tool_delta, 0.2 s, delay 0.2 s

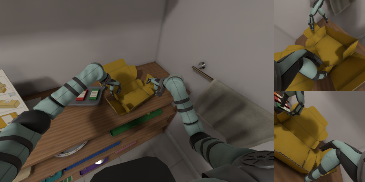R 106 468 456, -13 97 20, -51 -24 83, 81, tips 12 -10 103, 18 88 105, 4 90 106. L -126 471 411, -7 98 -16, -73 -16 -67, 22, tips 13 -22 104, 18 -56 105, 3 -56 105. Base. Head -13 43. Camera 1419, 1 74 68, 100 -2 0

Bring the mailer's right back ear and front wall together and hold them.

R500500500t500500500i500501500m500500500 L499495529500500500488t500495500i500508500m500508500 B500500500
